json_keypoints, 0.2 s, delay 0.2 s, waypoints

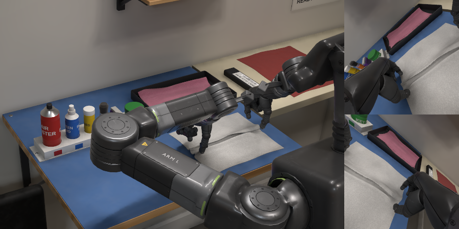R 512 -165 42, 0 2 -100, 100 0 0, 27, tips 15 17 124, 15 76 126, 6 44 74, -10 40 66, -22 39 59. L 517 41 27, 0 -1 -100, -100 6 0, 28, tips 15 -18 124, 15 -77 125, 6 -44 71, -10 -40 65, -22 -40 56. Base. Camera -438 806 880, 69 -49 -53, -55 -83 5
{"right": {"points": [511.7, -167.1, 162.0, 488.1, -164.9, 42.0, 535.5, -164.7, 42.1], "thumb": [14.8, 17.4, 124.4], "index": [15.0, 76.1, 125.6], "middle": [6.1, 43.5, 74.1], "ring": [-9.8, 40.1, 66.5], "little": [-21.7, 38.9, 59.4]}, "left": {"points": [517.2, 42.5, 147.4, 492.9, 42.5, 27.5, 540.5, 39.5, 27.4], "thumb": [15.1, -17.6, 124.3], "index": [14.9, -76.6, 125.2], "middle": [6.4, -43.9, 70.8], "ring": [-10.3, -40.2, 65.0], "little": [-21.8, -40.1, 56.2]}, "base": [0.0, 0.0, 0.000]}

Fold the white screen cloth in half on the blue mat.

{"right": {"points": [509.2, -166.3, 147.9, 485.8, -164.1, 27.8, 533.6, -163.9, 28.0], "thumb": [14.9, 17.1, 124.4], "middle": [6.1, 42.8, 74.1], "little": [-21.5, 38.9, 59.5]}, "left": {"points": [511.0, 41.7, 146.3, 487.7, 41.2, 26.1, 536.2, 39.0, 26.5], "thumb": [14.8, -16.6, 124.2], "index": [15.6, -76.4, 126.0], "middle": [6.4, -43.4, 74.4], "ring": [-10.4, -40.3, 65.4], "little": [-21.5, -40.0, 58.0]}}
